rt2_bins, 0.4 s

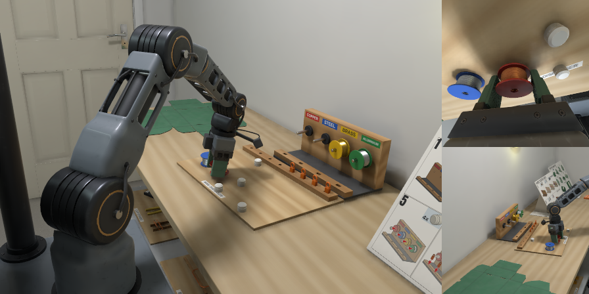R 439 309 838, -17 4 -98, -25 -97 0, 54. Base. Camera -4 -639 1314, 40 84 -37, 90 -43 2

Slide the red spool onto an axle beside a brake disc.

0 150 132 135 115 74 135 136 128 128 128
